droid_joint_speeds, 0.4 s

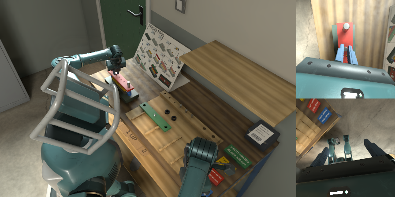R joints 140 43 -109 105 -51 98 -121, 375 -181 337, 0 0 -100, 0 -100 0, 110. L joints 83 122 -88 100 -107 82 -97, 160 702 114, -7 34 -94, 97 22 1, 12. Torso joints 337. Base. Camera 194 -481 1055, 10 70 -71, 99 -14 0

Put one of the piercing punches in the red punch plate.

[0.00, 0.00, 0.00, 0.00, 0.00, 0.00, 0.00, 0.00, -0.01, -0.01, -0.04, 0.00, -0.01, -0.05, 0.02, 0.75, 0.000, 0.000, 0.000, 0.000]
